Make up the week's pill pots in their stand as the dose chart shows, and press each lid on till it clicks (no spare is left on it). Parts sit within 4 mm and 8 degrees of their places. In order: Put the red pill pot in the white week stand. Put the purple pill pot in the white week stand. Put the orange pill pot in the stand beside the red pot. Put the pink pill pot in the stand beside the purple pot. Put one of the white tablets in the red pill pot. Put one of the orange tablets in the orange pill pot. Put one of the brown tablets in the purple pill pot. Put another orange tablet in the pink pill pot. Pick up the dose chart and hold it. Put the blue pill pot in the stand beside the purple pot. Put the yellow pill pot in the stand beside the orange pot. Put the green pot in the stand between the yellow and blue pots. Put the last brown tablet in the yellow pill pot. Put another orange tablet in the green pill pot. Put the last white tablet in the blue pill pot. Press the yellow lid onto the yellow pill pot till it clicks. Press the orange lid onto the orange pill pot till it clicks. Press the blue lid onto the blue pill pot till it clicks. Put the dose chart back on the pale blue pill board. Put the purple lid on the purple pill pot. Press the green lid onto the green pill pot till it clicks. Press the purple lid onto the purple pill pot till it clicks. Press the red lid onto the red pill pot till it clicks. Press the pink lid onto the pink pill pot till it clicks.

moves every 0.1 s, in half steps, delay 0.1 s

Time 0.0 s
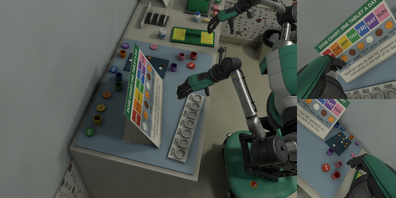C552 R600731538499600500400499505096t515488623i521606624m504606625r487607622l472604602e693725565 L553726431500600500600500495096t515512623i521394624m504394625r487393622l472396602e611717360

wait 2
Ri501500500r500489501l500498501
Ri502500500m501500500r500458494l502476507
Rm502500500r502437467l506446496
Rm502500500r503451448l507440468
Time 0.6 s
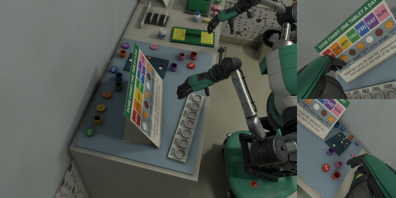C552 R600731538499600500400499505096t515488623i523605624m505606625r487575619l473587608e693725565 L553726431500600500600500495096t515512623i521394624m504394625r487393622l472396602e611717360

Ri501500500r502479458l505463455
Rl501490466
hold
Ri500498501r500501495l500501494
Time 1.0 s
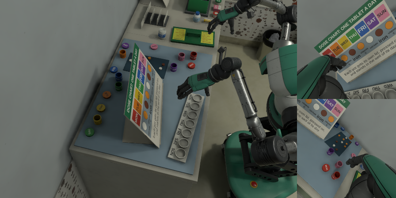C552 R600731538499600500400499506096t515488623i524605624m506606625r490539570l478538564e693725565 L553726431500600500600500495096t515512623i521394624m504394625r487393622l472396602e611717360

R492514503500502500500t500506501i500491501m500494500
R477536509500506500500t500511501i500486501m500488500
R464558517500512500500t500512501i500488500m500488500
R455572521500516500500t500513500i500490500m500488500
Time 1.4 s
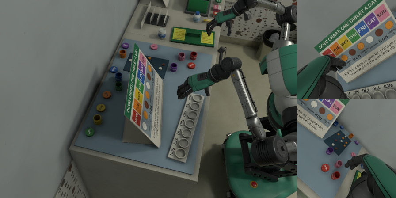C552 R598735539499600500400499507089t515494624i524595626m506600625r490540566l478539560e692725566 L554726431500600500600500495096t515512623i521394624m504394625r487393622l472396602e611717360

R451578522500520500500t500512500i500489500m500488500
R451580522500522500500t500513500i500490500m500488500 L502498500
R451580522502522500500t500505500i500499500m500498500
R453580521502522500500t501516499i500494500m500493499r500500498l501501498
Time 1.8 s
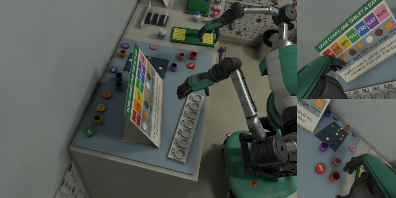C552 R586753544500600500403500523055t515511624i524581626m506583625r490540566l478539560e689726567 L554726431500600500600500495096t515512623i521394624m504394625r487393622l472396602e611717360

R455574521500520500500t500502500i500498500m500497500r500499500l500501500e466496505
R459566520500516502500t500508499i500494499m500494499r500500499l500500499
R464556517500514502500t499495500i500501499m500500501r500500501l500500501
R470548513500510502500i500502500m500501500
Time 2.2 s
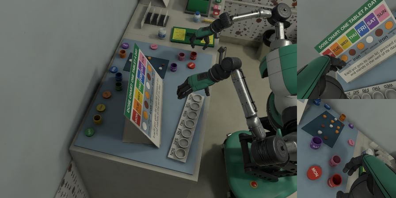C552 R578766548501600500406501534045t515518624i524577625m506579625r490540565l478539559e681726568 L554726431500600500600500495096t515512623i521394624m504394625r487393622l472396602e611717360

R479532509
R490514503
hold
R502498500500502500500
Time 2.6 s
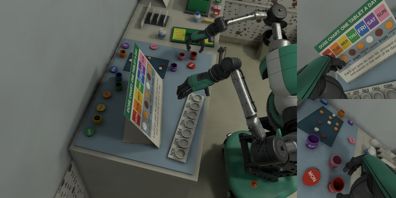C552 R573774550500600500408500538050t515515624i524579625m506580625r490540566l478539560e677728570 L553726431500600500600500495096t515512623i521394624m504394625r487393622l472396602e611717360

hold
hold
R500514500
R500536500
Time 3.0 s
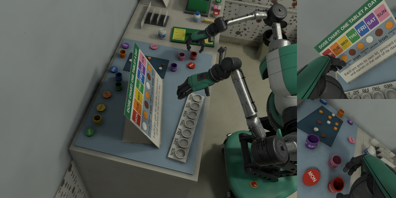C552 R573774550500600500408500539050t515515624i524579625m506580625r490540566l478539560e677728569 L554726431500600500600500495096t515512623i521394624m504394625r487393622l472396602e611717360

R500546500
R500542500502500500500t500501500
R500528500t500507500i500494500m500494500
R502514500t500511500i500489500m500489500
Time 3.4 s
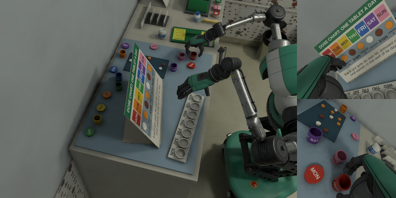C552 R573782551500600500408500539050t515515624i524579625m506580625r490540566l478539560e676730570 L554726431500600500600500495096t515512623i521394624m504394625r487393622l472396602e611717360

R502504500t501504500i500498500m500499500
Rt501510498i500496499m500496499r500500498l500500498
Rt500498500i500499500m500496500r500501500l501500500
Rt500503500i500496500m500496500r500500499
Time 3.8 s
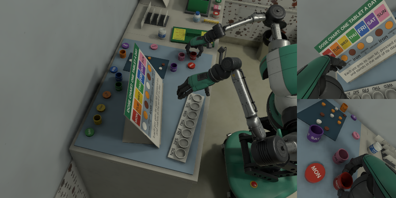C552 R573784551500600501408500539034t515524624i524573625m506573625r490540565l478539559e676730570 L554726431500600500600500495096t515512623i521394624m504394625r487393622l472396602e611717360

Rt501510498i499492499m500496499r500500498l500500498
Rt502520495i499491498m500494498r500500497l500500497
R500500500t502518495i499491498r500500497
Rt502519495i499489497m500492497r500500497l501501498
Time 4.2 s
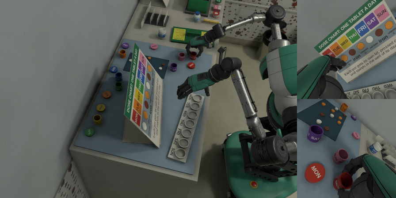C552 R573784551500600501408500539031t515525624i524571625m506570625r490540563l479539557e676730570 L554726431500600500600500495096t515512623i521394624m504394625r487393622l472396602e611717360

Ri499488497r500500497l501501498
Rm500492498r500500497l501501498
Rt501518495r500501497l500500498
R500484500500498500500
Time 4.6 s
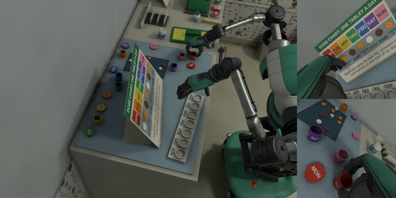C552 R573784551500600501408500539030t515525624i524570625m506569625r490540560l479540554e676730570 L554726431500600500600500495096t515512623i521394624m504394625r487393622l472396602e611717360

R500460498500496500500t501516496i498490498m500493498r500501498l500500498
R500436484500492500500t502516496r500501498e501486496
R501422464500488500500t502515496m500494498l500501498e495480493
R501434437500482500500r499501499e487476492
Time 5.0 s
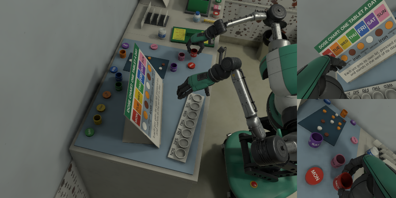C552 R573774548500600501406500535031t515525624i524571625m506570625r490542557l479541552e676729570 L554726431500600500600500495096t515512623i521394624m504394625r487393622l472396602e611717360

R499460411500476500500r499501499l500501499e478468487
R498484395498474500500e473460482
R500496389498472500500
R497498387498470500500t501515497i499491498r500501500
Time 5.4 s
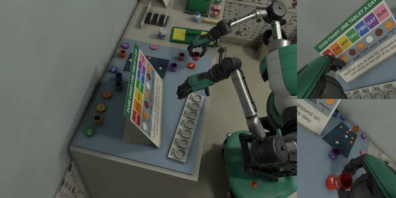C552 R573767529500600501402500519031t515525624i524571625m506570625r490542556l478542551e672721567 L554726431500600500600500495096t515512623i521394624m504394625r487393622l472396602e611717360

R497498387498468500500
R500500389498468500500
R500500389498470500500t502514496
R498500389496472501500t501513497m500495498
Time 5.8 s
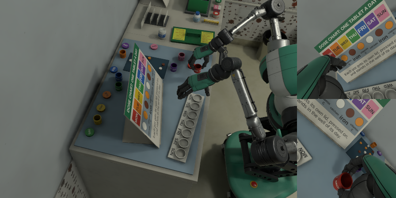C552 R572767506500600501400500496031t515525624i524571625m506570625r490543556l478542551e664711561 L554726431500600500600500495096t515512623i521394624m504394625r487393622l472396602e611717360

R498500389496472501500t501512497i499492498
R498502393496476501500t501513497
R497504401498480502500e442486466
R498510417498484502500t501514497e440506481
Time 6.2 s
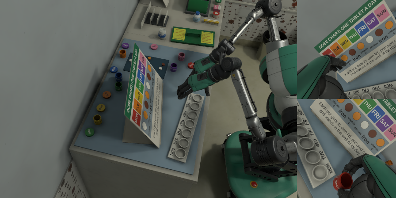C552 R572767483500600501403500478031t515524624i524571625m507569624r490543556l478542551e654703551 L554726431500600500600500495096t515512623i521394624m504394625r487393622l472396602e611717360

R498516436498488500500t501515496i499491498e447514486
R498516458e466510489
R499508482498498500500
Rm499494498
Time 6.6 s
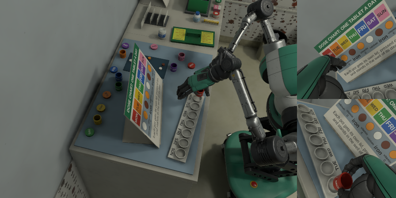C552 R572770471500600501404500471031t515525624i524571625m507570625r490543556l478542551e643704547 L553726431500600500600500495096t515512623i521394624m504394625r487393622l472396602e611717360

hold
hold
hold
R498516502e489514508
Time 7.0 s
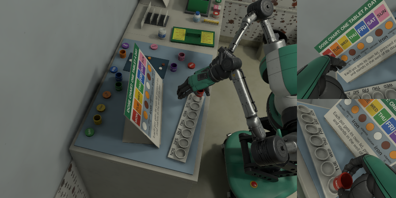C552 R572770471500600500404500470031t515525624i524571625m506569624r490543556l478542551e643704547 L554726431500600500600500495096t515512623i521394624m504394625r487393622l472396602e611717360

R497532505e482526515
R499534504e483522511
R498530502
R500522500
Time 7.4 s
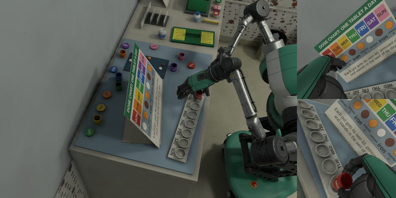C552 R571776471500600500404500470031t515525624i524571625m506569624r490543556l478542551e640708549 L553726431500600500600500495096t515512623i521394624m504394625r487393622l472396602e611717360

R502518500
R502514500
R500512500
R500508500
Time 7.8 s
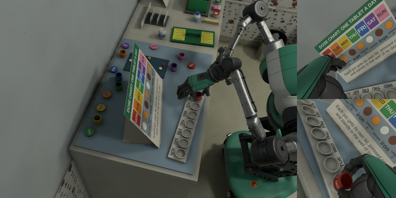C552 R571779471500600500405500470031t515525624i524571625m506569624r490543556l478542551e639709548 L554726431500600500600500495096t515512623i521394624m504394625r487393622l472396602e611717360

Rt501512497i499493498m500496499
Rt500504500i500498500m500498500
Rt500499500i500501500m500501500
R500500500t500499500i500501500m500501500
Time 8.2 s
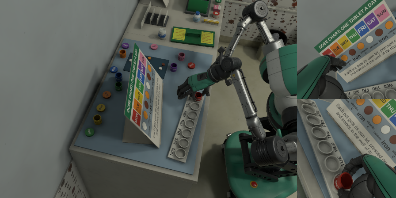C552 R571781471500600500404500470032t515524624i524571625m506570625r490543556l478542551e639709548 L554726431500600500600500495096t515512623i521394624m504394625r487393622l472396602e611717360

Rt500499500i500502500m500502500
Rt500498500i500502500m500502500
Rt500494500i500505500m500505500r500499501l500499501
Ri500504500r500500503
Rr500499504l501498505
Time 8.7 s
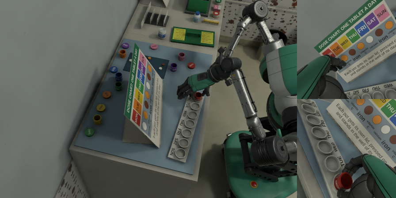C552 R571781471500600500404500470039t515520624i524575625m506573625r490543556l478541551e639709548 L554726431500600500600500495096t515512623i521394624m504394625r487393622l472396602e611717360

Rm500502500r500499503l501499504
Rr500497504
Rr500498504l501499503
Rr500498503
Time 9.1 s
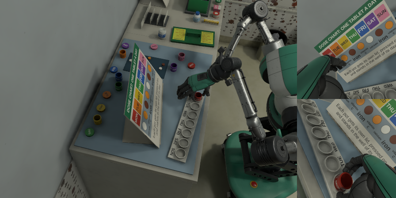C552 R571781471500600500404500470046t515517624i524577625m506577625r490542560l479540555e639709548 L554726431500600500600500495096t515512623i521394624m504394625r487393622l472396602e611717360

Rr500500502l500499502
Rm501500500r500500502l500500502
R500494500t500498500i500502500m501502500
R500474500r500501501
R497454507t500498500
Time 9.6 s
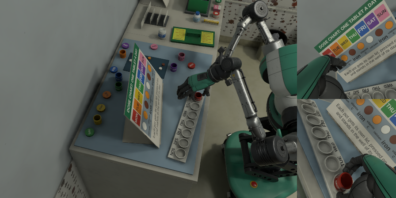C552 R571780471500600500404500470047t515516624i524578625m506578625r490540565l479539559e639709548 L554726431500600500600500495096t515512623i521394624m504394625r487393622l472396602e611717360

R483452535
R466462568
R455480590
R450492596
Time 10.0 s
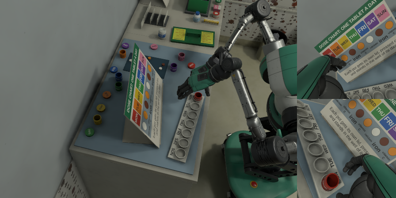C552 R567772478500600500404500470050t515515624i524579625m507579625r490540566l479539559e643710552 L554726431500600500600500495096t515512623i521394624m504394625r487393622l472396602e611717360

R448496599
R448494599
R450498600
R450500598
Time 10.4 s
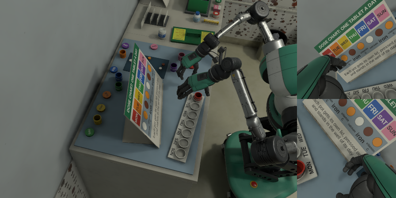C552 R556770499500600500404500470050t515515624i524579625m507579625r490540566l479539559e646718559 L554726431500600500600500495096t515512623i521394624m504394625r487393622l472396602e611717360

R451502592
R456504583
R464508568
R473512552
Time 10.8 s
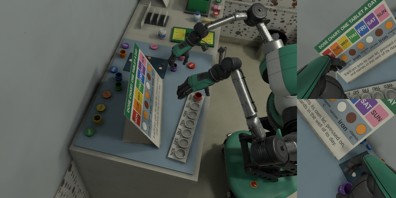C552 R546771519500600500405500470050t515515624i524579625m507579625r490540566l479539559e646723562 L553726431500600500600500495096t515512623i521394624m504394625r487393622l472396602e611717360

R484508531
R496502511
hold
hold
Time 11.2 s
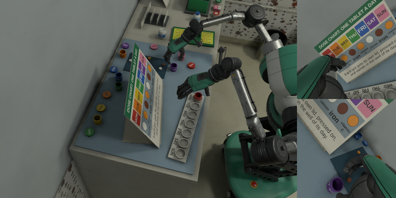C552 R542772526500600500404500470050t515515624i524579625m507579625r490540566l479539559e645725562 L553726431500600500600500495096t515512623i521394624m504394625r487393622l472396602e611717360

hold
hold
R500514498
R500530498
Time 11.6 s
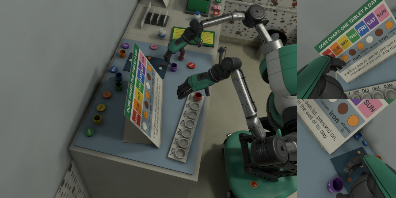C552 R542773526500600500404500470050t515515624i524579625m507579625r490540566l479539559e645725562 L554726431500600500600500495096t515512623i521394624m504394625r487393622l472396602e611717360

R500540498
R500536500
R502532500
R502524500t500503500i500497500m500498500
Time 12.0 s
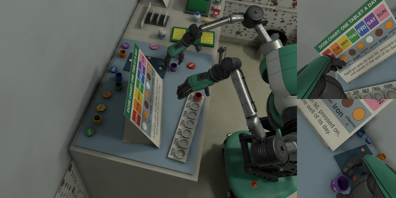C552 R542780526500600500404500471050t515515624i524579625m507579625r490540566l479539559e644726563 L553726431500600500600500495096t515512623i521394624m504394625r487393622l472396602e611717360

R502514500t500509500i500491500m500492500
R500506500t500502500i500499500m499500500
R500502500t500508499i499497499m499497499r500500499l500501499
Rt500503500i500495500m500496500r500500501l500500501
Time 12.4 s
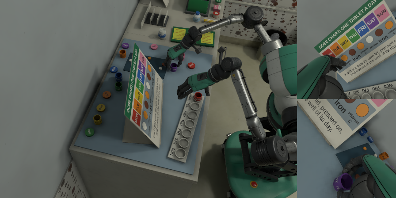C552 R542783526500600500404500470041t515520624i524575625m506576625r490540566l479539559e644727563 L554726431500600500600500495096t515512623i521394624m504394625r487393622l472396602e611717360

Rt500503500i500495500m500496500r500500501l500500501
Rt500499501i500501501m500496501
Rt500501500i500499500m500500501
Rt501509498i499495499m500497499r500500498l500500498
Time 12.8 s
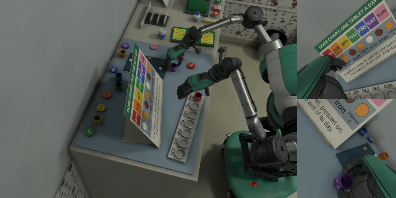C552 R542783526500600500404500470035t515522625i524572626m506571625r490540566l478539560e644727563 L554726431500600500600500495096t515512623i521394624m504394625r487393622l472396602e611717360

Rt501516496i499491498m500494498r500500497l501500497
Rt501513497m500495498r500500497
Rt501512497i499491498m500494498r500500497l501501497
Rr500500497
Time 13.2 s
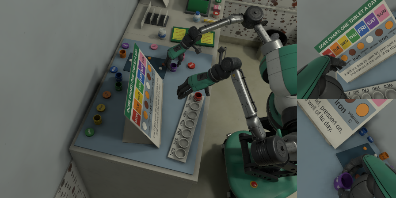C552 R542783526500600500404500470031t515525624i524571625m506571625r490540563l479539557e644727563 L554726431500600500600500495096t515512623i521394624m504394625r487393622l472396602e611717360

R500496500r500500497l501500498
R502474500r500500497l500500498
R506448499500496500500
R522424501500492500500r500501497l500500498
